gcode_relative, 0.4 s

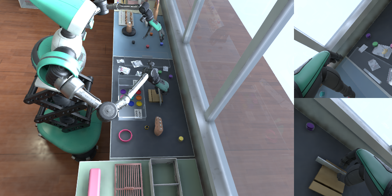R 631 -65 812, 0 1 -100, 100 7 0, 18, tips 15 31 124, 24 64 125, 6 64 125, -10 40 66, -22 39 59. L 577 346 927, 0 1 -100, -97 25 0, 96, tips 15 12 123, 21 -106 124, 4 -106 125, -13 -107 122, -28 -104 102. Base. Camera 401 -926 1827, 11 62 -78, 99 0 14

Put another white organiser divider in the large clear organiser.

T1 G91 G1 X0.4 Y0.3 Z-11.6 A0.0 B0.0 C0.0 S15.7
T1 M100 (thumb) -0.1 0.0 0.3
T1 M100 (index) 0.0 -2.4 0.1
T1 M100 (middle) 0.0 -2.5 0.2
